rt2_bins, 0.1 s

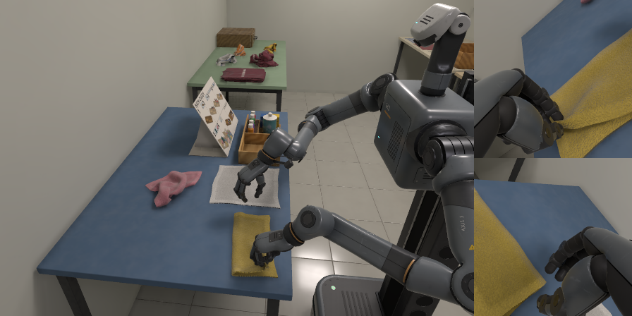R 549 26 97, 0 0 -100, 91 42 0, 29, tips 17 24 123, 26 70 124, 6 70 125, -13 40 66. L 490 260 46, 9 -1 -100, -100 0 -9, 0, tips 18 -42 122, 25 -58 125, 6 -55 124, -14 -43 56. Base. Camera 500 901 789, 9 -85 -52, -99 -11 -1

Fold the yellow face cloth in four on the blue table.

0 128 128 128 128 128 128 177 128 128 128 128 128 128 128 128 128 128 128 128 126 127 126 128 129 128 254 128 128 128 128 128 128 128 128 128 128 128 128 128 128 128
